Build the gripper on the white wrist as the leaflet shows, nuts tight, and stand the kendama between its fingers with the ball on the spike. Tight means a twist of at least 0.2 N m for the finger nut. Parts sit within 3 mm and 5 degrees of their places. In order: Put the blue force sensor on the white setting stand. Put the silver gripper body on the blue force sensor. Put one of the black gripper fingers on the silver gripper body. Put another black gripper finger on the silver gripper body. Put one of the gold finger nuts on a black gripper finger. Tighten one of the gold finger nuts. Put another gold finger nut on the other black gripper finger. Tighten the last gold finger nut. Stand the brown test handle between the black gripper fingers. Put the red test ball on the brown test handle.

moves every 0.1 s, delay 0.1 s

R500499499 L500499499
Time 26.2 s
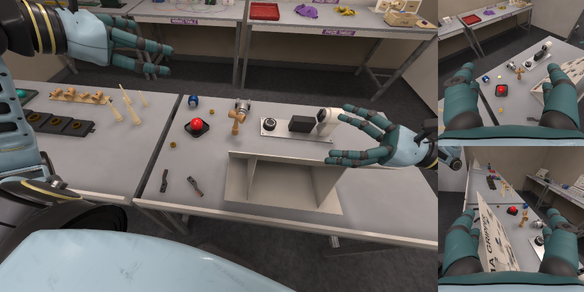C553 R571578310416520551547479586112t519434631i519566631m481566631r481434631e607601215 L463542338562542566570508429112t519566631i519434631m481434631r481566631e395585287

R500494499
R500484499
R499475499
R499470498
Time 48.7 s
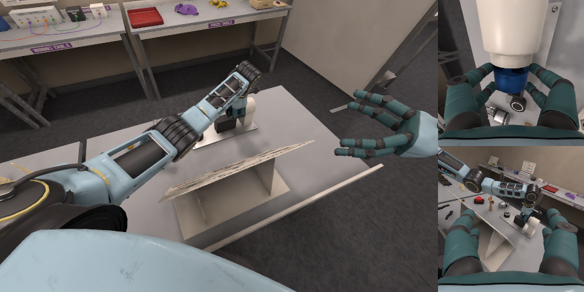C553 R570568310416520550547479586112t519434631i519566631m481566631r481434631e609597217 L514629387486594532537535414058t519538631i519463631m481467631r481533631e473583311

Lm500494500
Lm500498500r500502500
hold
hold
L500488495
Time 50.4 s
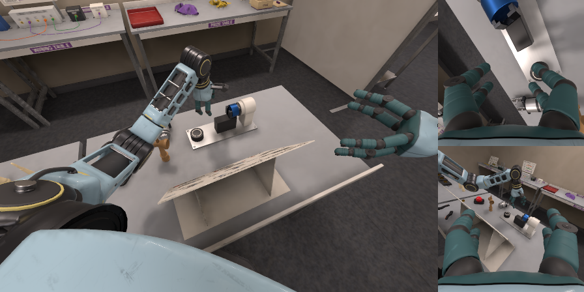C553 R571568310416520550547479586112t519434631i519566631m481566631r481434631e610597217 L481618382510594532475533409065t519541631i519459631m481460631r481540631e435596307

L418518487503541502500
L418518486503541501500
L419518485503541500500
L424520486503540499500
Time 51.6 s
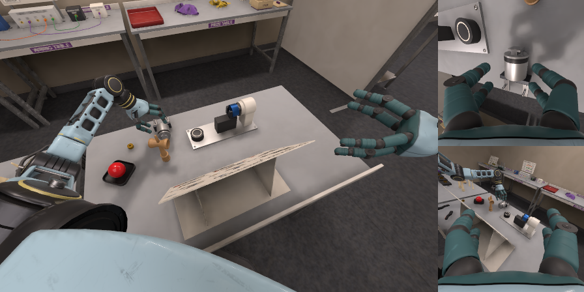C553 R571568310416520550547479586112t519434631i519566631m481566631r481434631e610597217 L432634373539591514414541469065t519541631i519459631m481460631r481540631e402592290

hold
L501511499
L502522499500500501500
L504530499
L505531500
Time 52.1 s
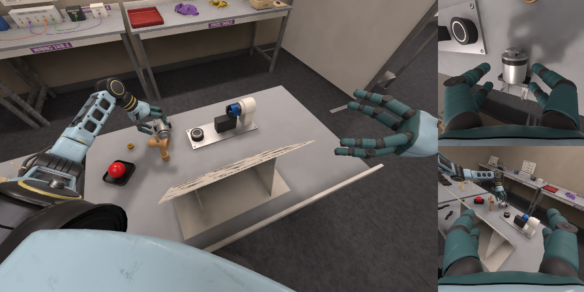C553 R571568310416520550547479586112t519434631i519566631m481566631r481434631e610597217 L433640373538591514414541469065t519541631i519459631m481460631r481540631e403594290

L506527501
L508524501
L506516501
hold
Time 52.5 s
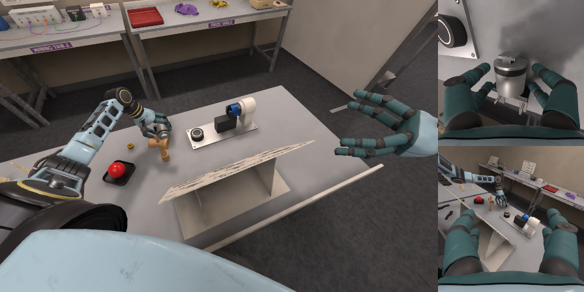C553 R571568310416520550547479586112t519434631i519566631m481566631r481434631e610597217 L435648374538592514414540469065t519541631i519459631m481460631r481540631e406596290

hold
hold
Lt500494500i500506500m500505500r500495500
hold
Lt500494500m500505500r500495500
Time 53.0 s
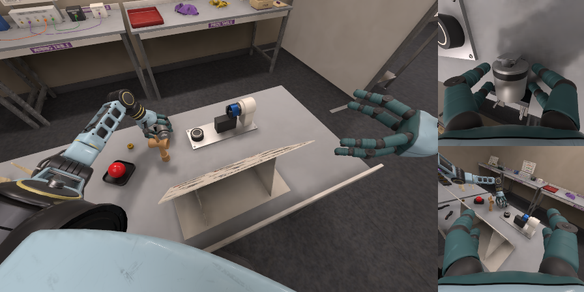C553 R571568310416520550547479586112t519434631i519566631m481566631r481434631e610597217 L435649374538592514414540469060t519538631i519462631m481462631r481538631e406596290

Lt500495500i500505500m500505500r500495500
Lt500495500i500505500m500505500r500495500
Lt500500501i500500501m500500501r500495500
Lt500494499i500509499m500509499r500491499
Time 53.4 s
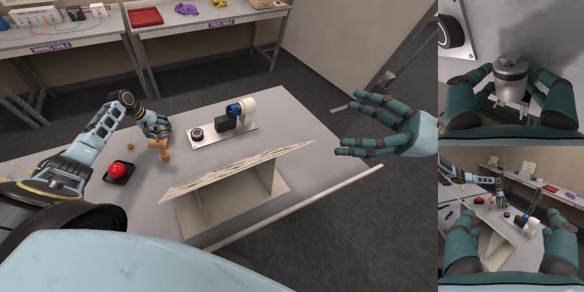C553 R571568310416520550547479586112t519434631i519566631m481566631r481434631e610597217 L435649374538592514414540469051t519533631i519465631m481465631r481533631e406596290

Lt500481496i500529493m500529493r500473493
Lt500470490i500545482m500545482r500458483
Lt500468488i500548477m500548477r500454478
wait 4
L501498499
hold
hold
L501492499
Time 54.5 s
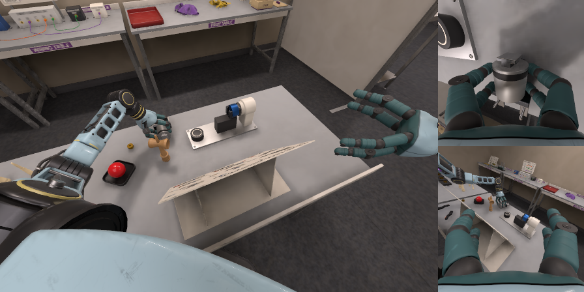C553 R571568310416520550547479586112t519434631i519566631m481566631r481434631e610597217 L435649374538592514414540469048t519531630i519467631m481467631r481531631e406596290

L500485499
L500471499
L500461498
L500465498
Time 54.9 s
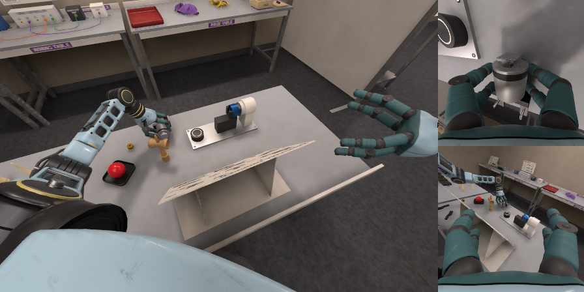C553 R571568310416520550547479586112t519434631i519566631m481566631r481434631e610597217 L435644374538592514414540469048t519531630i519467631m481467631r481531631e405595290

L500477498
hold
hold
hold
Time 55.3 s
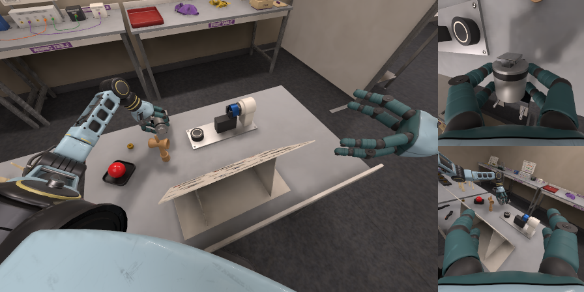C553 R571568310416520550547479586112t519434631i519566631m481566631r481434631e610597217 L435638374538592514414540469048t519531630i519467631m481467631r481531631e404593290

hold
L515492501500490501500
L531488505501479502500
L548483508501468503500
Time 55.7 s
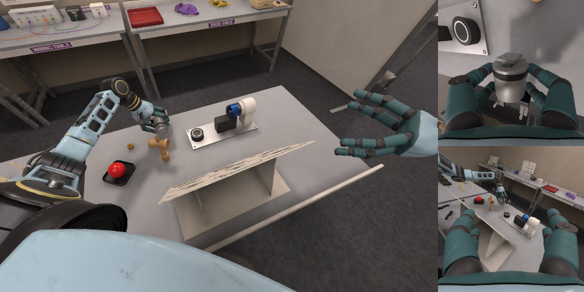C553 R571568310416520550547479586112t519434631i519566631m481566631r481434631e610597217 L437637374537592515415540465048t519531630i519467631m481467631r481531631e405594290

L557481509502462503500e525516508
L565479508502457502500
L569477507503454500500
L572476506503452499500
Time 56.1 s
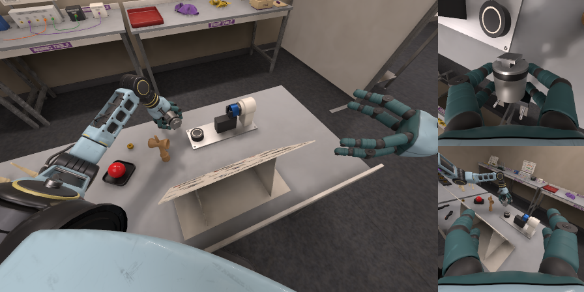C553 R571568310416520550547479586112t519434631i519566631m481566631r481434631e610597217 L454632378523593529435537433048t519531630i519467631m481467631r481531631e414599294

L573475505503452498500
L573475504503452498500
L573476504502453498500
L570476502502455498500
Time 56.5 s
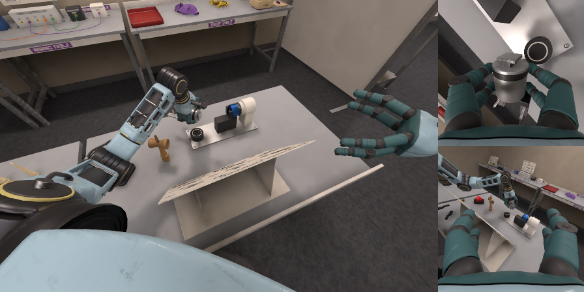C553 R571568310416520550547479586112t519434631i519566631m481566631r481434631e610597217 L477626380506592539479539410048t519531630i519467631m481467631r481531631e434601302

L566477501502457499500
L558479499502461499500
L549482498502467500500
L533488498502478500500
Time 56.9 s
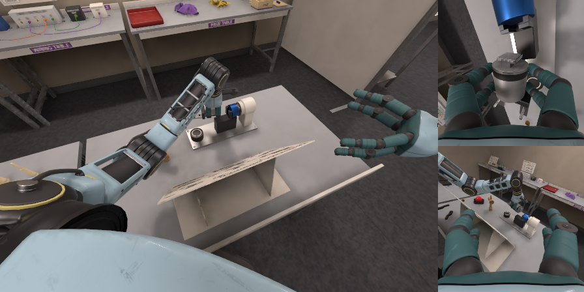C553 R570568310416520550547479586112t519434631i519566631m481566631r481434631e609597217 L496619382489592538523540411048t519531630i519467631m481467631r481531631e457595307

hold
L505496498
hold
hold
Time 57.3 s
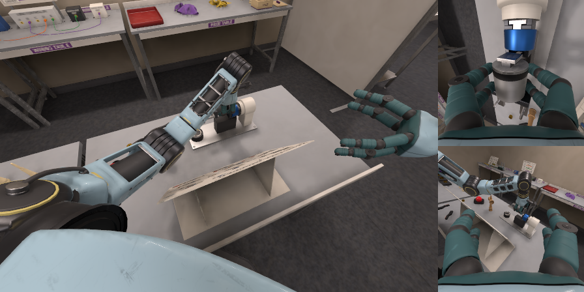C553 R570568310416520550547479586112t519434631i519566631m481566631r481434631e609597217 L503617381483591538535541416048t519531630i519467631m481467631r481531631e462593308

hold
hold
hold
L498499499
hold
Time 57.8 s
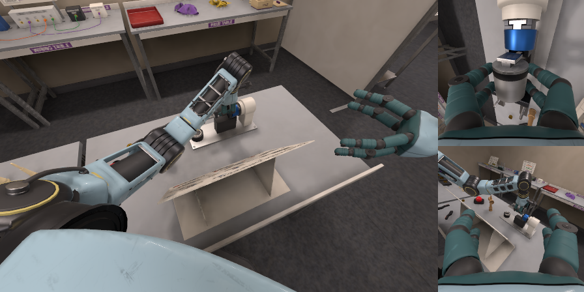C553 R570568310416520550547479586112t519434631i519566631m481566631r481434631e609597217 L503617381483591538535541416048t519531630i519467631m481467631r481531631e462593308

hold
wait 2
L500501499
L501504500
L501504500
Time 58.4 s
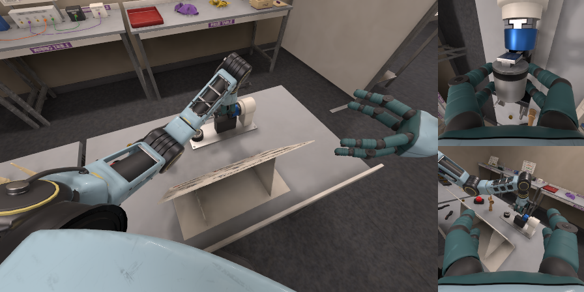C553 R570568310416520550547479586112t519434631i519566631m481566631r481434631e609597217 L503618382483591538535541416048t519531630i519467631m481467631r481531631e462593308

hold
L500499499
hold
hold
hold
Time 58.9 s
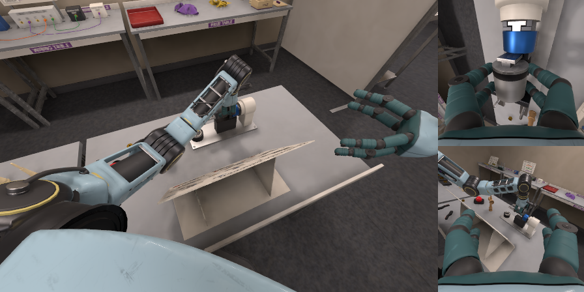C553 R570568310416520550547479586112t519434631i519566631m481566631r481434631e609597217 L503620382483591538535541416048t519531630i519467631m481467631r481531631e462593308

L499499498
L499500498
L499501498
L499502498
L499503498
L499503499
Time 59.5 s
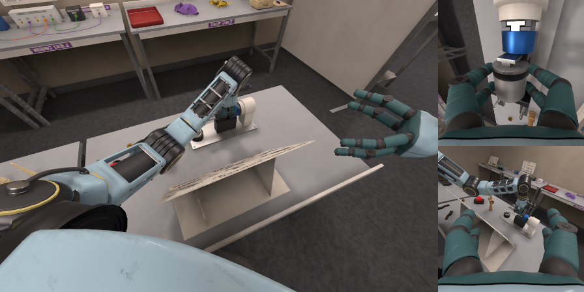C553 R570568310416520550547479586112t519434631i519566631m481566631r481434631e609597217 L503621382483591538535541416048t519531630i519467631m481467631r481531631e462593307

hold
hold
hold
L499498498
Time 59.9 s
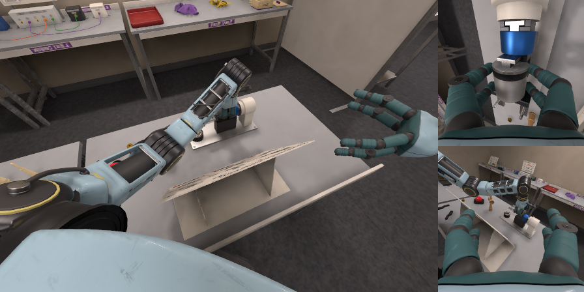C553 R570568310416520550547479586112t519434631i519566631m481566631r481434631e609597217 L503622382483591538535541416048t519531630i519467631m481467631r481531631e462594307

hold
Lt500470489
L499501498500499500500
L499506498
L499511498
L499513498
L499512498
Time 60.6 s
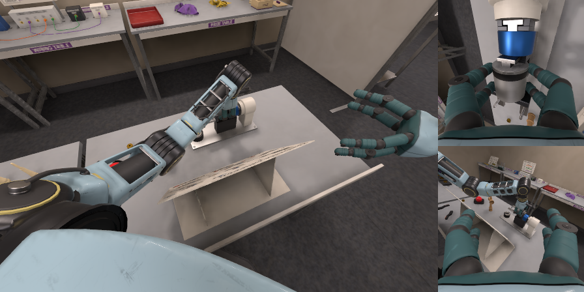C553 R570568310416520550547479586112t519434631i519566631m481566631r481434631e609597217 L503625382483591537536541416048t519531630i519467631m481467631r481531631e462595307

L499510498
L499506498
hold
L499500499
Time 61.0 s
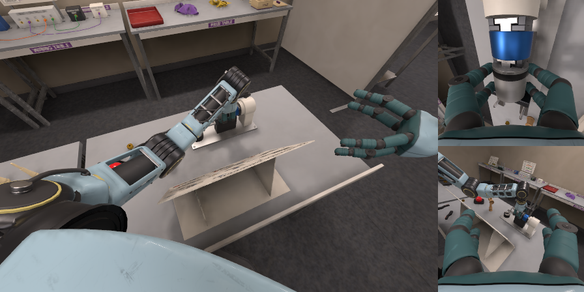C553 R570568310416520550547479586112t519434631i519566631m481566631r481434631e609597217 L503628382483591537536541416048t519531630i519467631m481467631r481531631e462596306

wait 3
L499500499t500477494i500538486m500538486r500464487
Lt500492499i500514498m500514498r500487498
Lt500501500i500499500m500499500r500501500
Lt500503500i500497500m500497500r500503500
Lt500505500i500496500m500496500r500505500
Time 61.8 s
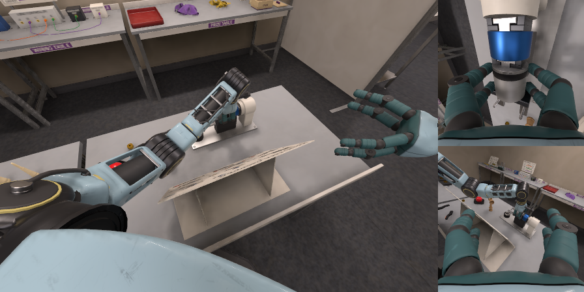C553 R571568310416520550547479586112t519434631i519566631m481566631r481434631e609597217 L503628382483591537536541416053t519533630i519464631m481464631r481534631e462596306

Lt500508500i500493500m500493500r500508500
hold
Lt500503501i500498500m500498500r500504500
hold
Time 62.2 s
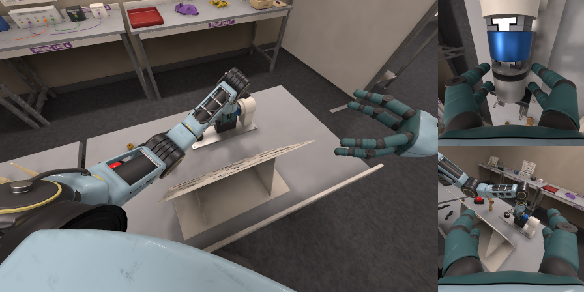C553 R571568310416520550547479586112t519434631i519566631m481566631r481434631e609597217 L503629382483591537535541416066t519541631i519459631m481459631r481540631e462596306

hold
L501488495
L502476491
L503461490
L502455492
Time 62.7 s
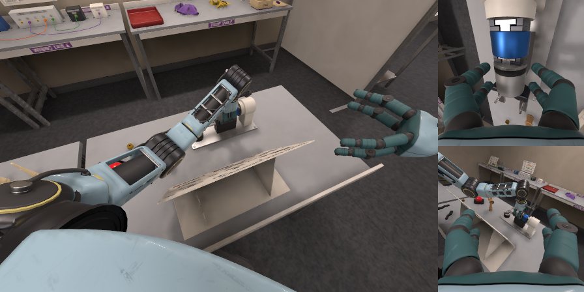C553 R571568310416520550547479586112t519434631i519566631m481566631r481434631e609597217 L504623380483591538535541416065t519540631i519459631m481459631r481541631e462595306

L501464495
hold
L499492499
hold
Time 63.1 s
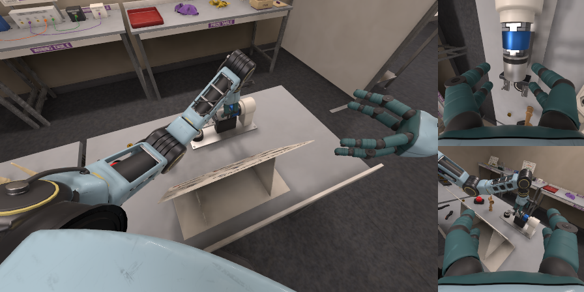C553 R571568310416520550547479586112t519434631i519566631m481566631r481434631e609597217 L505614379483591538535541416065t519540631i519459631m481459631r481541631e464593308

hold
hold
R499498499 L499498499
R499494499e500494501 L499494499e500492501
R499487499e500487501 L499487499e500486501
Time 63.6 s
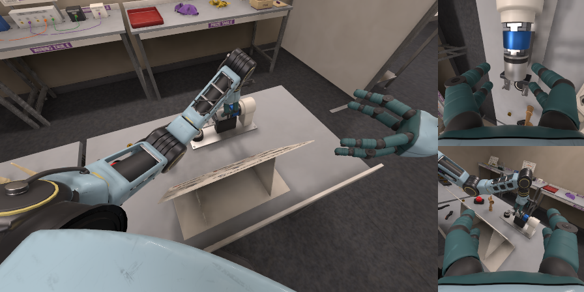C553 R571568310416520550547479586112t519434631i519566631m481566631r481434631e610597217 L505614379483591537535541416065t519540631i519459631m481459631r481541631e464592308

R498479499e500479501 L499479499e500478501
R498472499e500474502 L499472499e501473501
R498466499e501470504 L498466499e501469502
R499466499e501470503 L498467499e501468502
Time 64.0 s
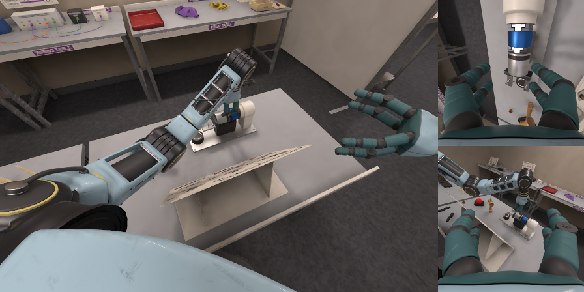C553 R570567310416520550547479586112t519434631i519566631m481566631r481434631e610597217 L505613379483591537536541416065t519540631i519459631m481459631r481541631e464592309

R499467499e501470503 L499467500e501469501
R499471499e500472502 L499471499e501471501
R498471499e500473502 L499471499e501471501
R498473499e500473501 L499473499e501472500
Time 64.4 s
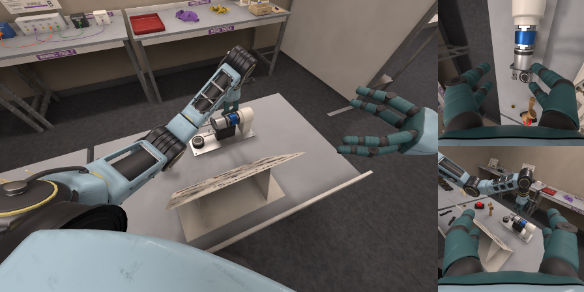C553 R571566310416520550547479586112t519434631i519566631m481566631r481434631e610596218 L505612379483591537535541416065t519540631i519459631m481459631r481541631e464591309

R498472499e500473501 L498473499e501472500
R499472499e500472501 L498472499e501472500
R499472499e500472501 L499472499e501471500
R499472499e499472501 L499472499e501471500
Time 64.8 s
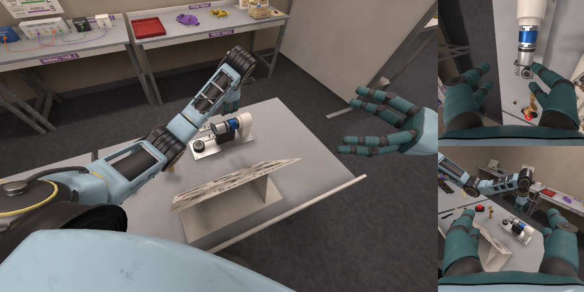C553 R571566310416520550547479586112t519434631i519566631m481566631r481434631e610596218 L504612379483591537535541416065t519540631i519459631m481459631r481541631e464592309

R498471499e499472501 L499471499e501470501
R498472499e499472501 L499472499e501470500
R498470499e500471501 L498471499e501470501
R499472499e500472501 L498472499e501471500
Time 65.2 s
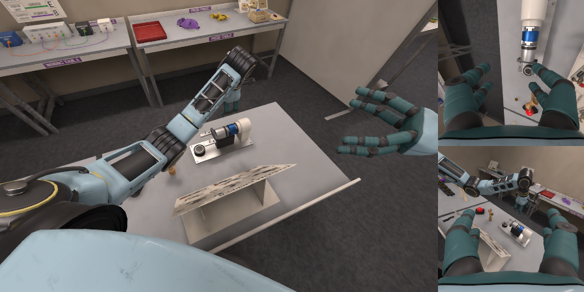C553 R570566310416520550547479586112t519434631i519566631m481566631r481434631e610597218 L505612379483591537536541416065t519540631i519459631m481459631r481541631e464592309

R499476499e499474500 L498476499e500473500
R499483499e498480499 L499483499e500478499
hold
hold
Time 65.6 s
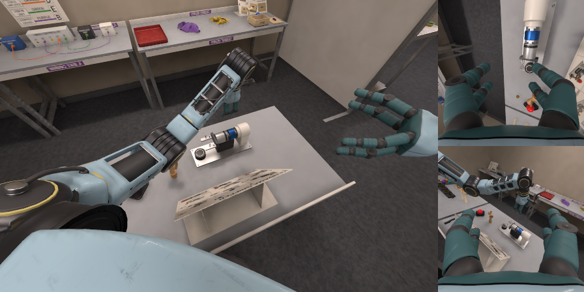C553 R571568310416520550547479586112t519434631i519566631m481566631r481434631e609597217 L505614379483591537536541416065t519540631i519459631m481459631r481541631e463592308

hold
hold
B501499502
B503497509
B508493522
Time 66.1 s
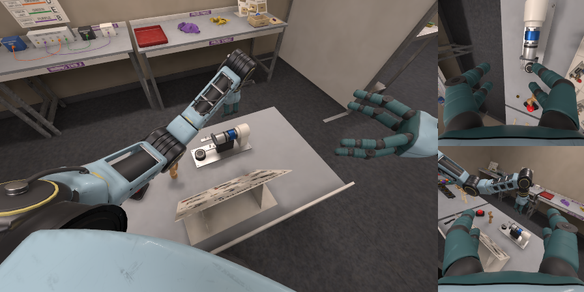C553 R571568310416520551547479586112t519434631i519566631m481566631r481434631e610597218 L505614379483591537536541416065t519540631i519459631m481459631r481541631e463592308

B513488537
B519483551
B523479562
B526477570
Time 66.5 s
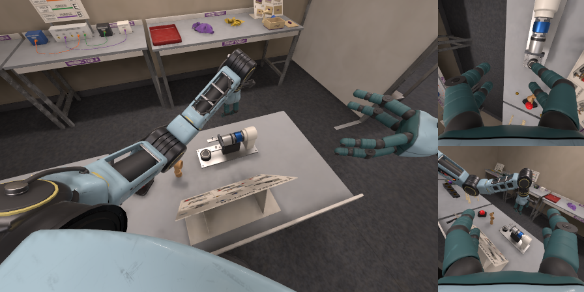C553 R571568310416520551547479586112t519434631i519566631m481566631r481434631e612597222 L505614380483591537536541416065t519540631i519459631m481459631r481541631e464592309

B528476575
B529475578
L496499499 B528475577
B527476574
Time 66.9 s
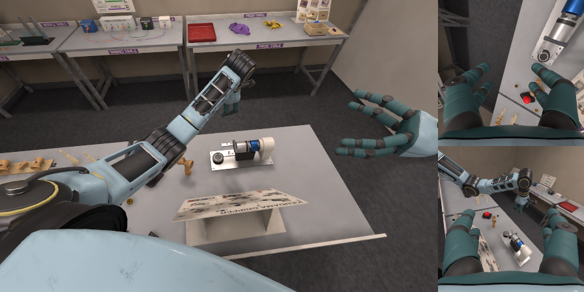C553 R570568310416520550547479586112t519434631i519566631m481566631r481434631e611597221 L505614379483591537535541416065t519540631i519459631m481459631r481541631e462592308

B524479567
B521482557
B516485545
B511489532
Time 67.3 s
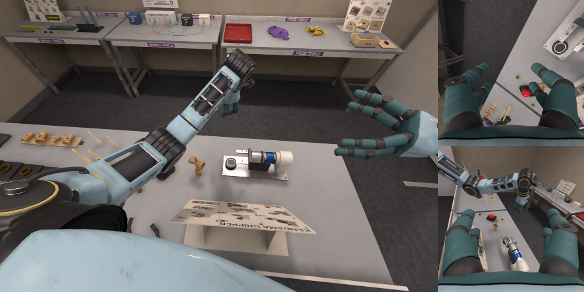C553 R570568310416520550547479586112t519434631i519566631m481566631r481434631e610597219 L504614379483591537535541416065t519540631i519459631m481459631r481541631e462592308

B506494517
hold
hold
hold
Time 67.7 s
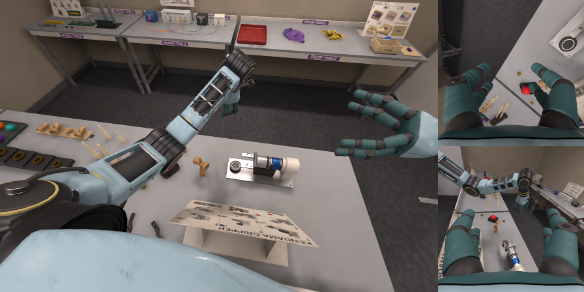C553 R570568309416520550547479586112t519434631i519566631m481566631r481434631e609597216 L504614379483591537536541416065t519540631i519459631m481459631r481541631e463592308

hold
hold
L491509489501495496500t500494500i500507500m500507500r500493500
L481517477502490492500t500489500i500512500m500511500r500488500
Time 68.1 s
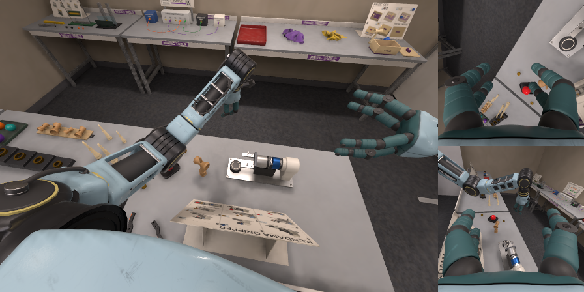C553 R571568310416520550547479586112t519434631i519566631m481566631r481434631e609597217 L505614379483591537536541416065t519540631i519459631m481459631r481540631e463593308

L470526464504485488500t500488500i500512500m500511500r500488500
L464531457504481485500t500489500i500512500m500512500r500488500
L460536451504478484500t500492498i500512498m500513498r500488498
L458539448503476483500t500496500i500504500m500505500r500496500
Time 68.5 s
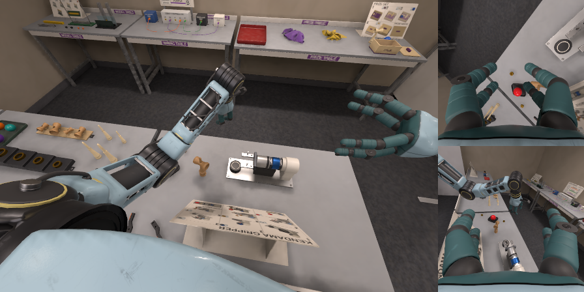C553 R571568310416520550547479586112t519434631i519566631m481566631r481434631e609597217 L497622369489591539554538425037t519526632i519473631m481473632r481527631e452608296

L456541446502475483500t500490497i500514496m500514496r500487496
L456542445502474483500t500482494i500525490m500525490r500475490
L455542444501474485500t500502501i500498501m500498501r500502501e464524425
L455541444499473486500e467515423
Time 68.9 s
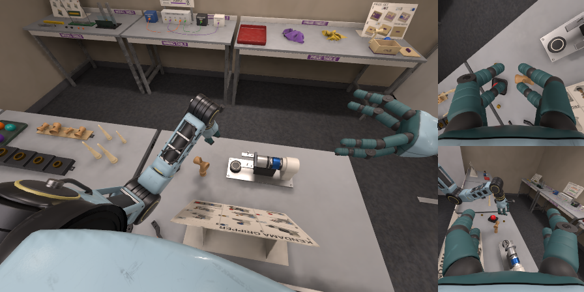C553 R571568310416520550547479586112t519434631i519566631m481566631r481434631e609597217 L484635352497592540578527444005t519512627i519491626m481491626r481509626e440619274

L455541443498473487500e471507422
L456541444496473488500
L456541444495473489500t500501500m500497500
L457540444493473490500
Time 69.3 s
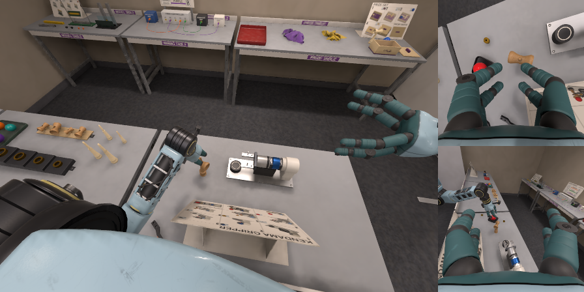C553 R571568310416520550547479586112t519434631i519566631m481566631r481434631e610597218 L470649335499593537594513469030t519523631i519478631m481478631r481522631e432621249

L458540443492473491500
L459539442491473492500e496479436
L459539442490473493500
L460539442489473494500
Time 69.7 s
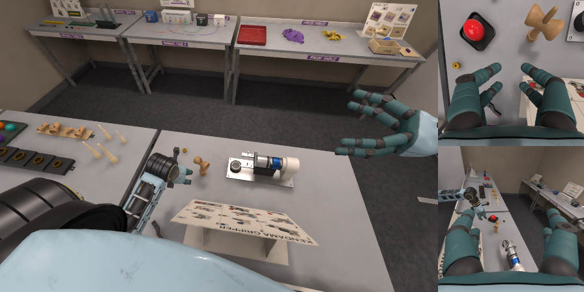C553 R571568310416520550547479586112t519434631i519566631m481566631r481434631e610597218 L457661317500596529600501497030t519523631i519477631m481477631r481523631e430615227

L461539441487474495500
L462538441487474496500e509478462
L465536442486475497500e509480469
L468534445487476497500e509482475
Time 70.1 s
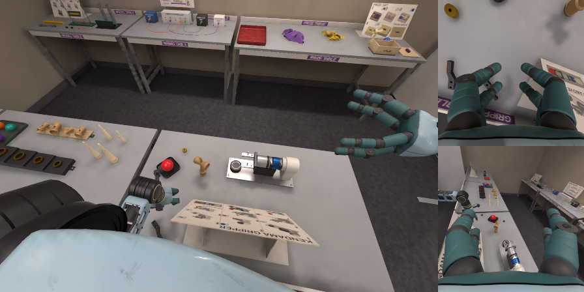C553 R571568310416520550547479586112t519434631i519566631m481566631r481434631e610597218 L445674298500599516596496526030t519523631i519477631m481477631r481523631e433607214

L472530450488479498500e509486481
L476526456489482498500
L483517470492488499500
L490509483
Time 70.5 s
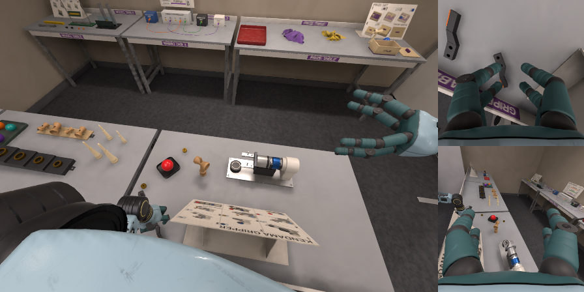C553 R571568310416520550547479586112t519434631i519566631m481566631r481434631e610597218 L436684282500600503588498548030t519523631i519477631m481477631r481523631e436603208

hold
hold
hold
hold
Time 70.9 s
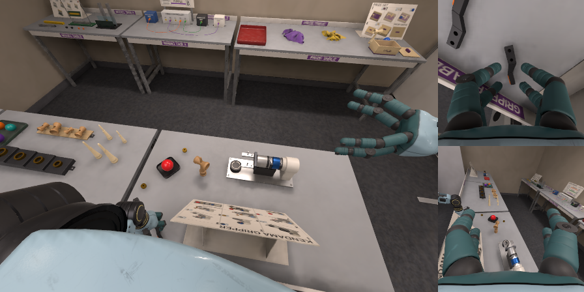C553 R571568310416520550547479586112t519434631i519566631m481566631r481434631e610597218 L435685279500600500586500551030t519523631i519477631m481477631r481523631e436603208

hold
L499513500
L499525500
L499533500
L499531500
L500521500
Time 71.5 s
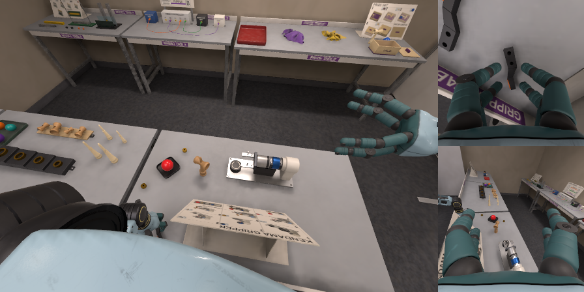C553 R571568310416520550547479586112t519434631i519566631m481566631r481434631e610597218 L435692280500600500586500551030t519523631i519477631m481477631r481523631e437606211

L500511499
L500504499
hold
hold
